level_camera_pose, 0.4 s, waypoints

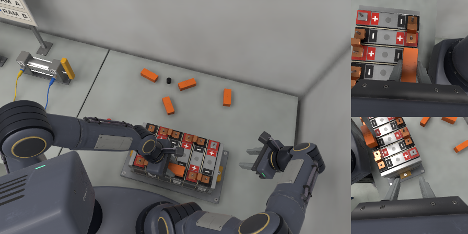R 269 856 265, -42 87 27, 55 0 84, 45. L 29 931 250, 43 89 -12, -27 0 -96, 31. Base. Camera 1099, 4 90 43, 100 -4 0
R567714316458587527555500584045 L507733312543589488473500404031 B500500500

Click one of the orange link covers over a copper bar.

L507738312543589488473500404000
